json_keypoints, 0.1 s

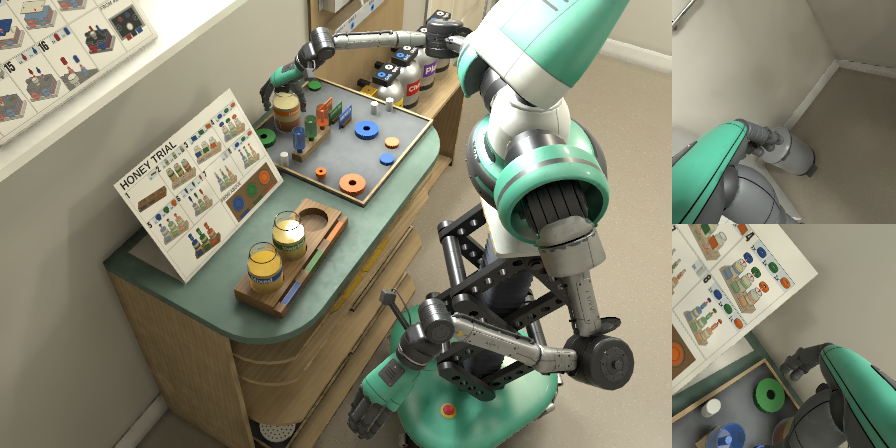R 525 -424 980, 0 0 -100, 98 -18 0, 83, tips 15 -2 124, 24 96 126, 6 95 125, -10 40 66, -21 39 60. L 350 455 970, -1 1 -100, -82 -57 0, 96, tips 15 12 123, 21 -106 124, 4 -106 125, -12 -107 122, -28 -104 102. Base. Camera 448 1001 2083, -3 -67 -74, -100 5 -1
{"right": {"points": [524.1, -424.5, 1099.8, 474.0, -414.5, 979.7, 575.1, -433.4, 980.0], "thumb": [15.2, -2.3, 124.2], "index": [24.1, 95.8, 125.5], "middle": [6.3, 95.2, 124.8], "ring": [-9.8, 39.8, 65.9], "little": [-21.1, 38.8, 59.5]}, "left": {"points": [351.0, 453.1, 1089.8, 302.7, 421.6, 969.6, 397.9, 487.8, 970.0], "thumb": [15.1, 12.0, 123.1], "index": [21.1, -105.7, 124.2], "middle": [4.0, -106.2, 125.3], "ring": [-12.5, -106.9, 121.5], "little": [-28.1, -104.4, 102.2]}, "base": [0.0, 0.0, 0.000]}

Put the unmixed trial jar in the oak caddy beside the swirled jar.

{"right": {"points": [525.3, -486.7, 1101.9, 476.1, -474.2, 981.6, 575.8, -500.3, 982.3], "thumb": [15.3, -2.7, 124.0], "index": [24.1, 95.7, 125.6], "middle": [6.3, 95.0, 124.8], "ring": [-9.8, 39.8, 65.7], "little": [-21.3, 39.2, 59.2]}, "left": {"points": [351.0, 453.0, 1089.9, 302.7, 421.6, 969.7, 397.9, 487.8, 970.1]}, "base": [0.1, 0.0, 0.000]}
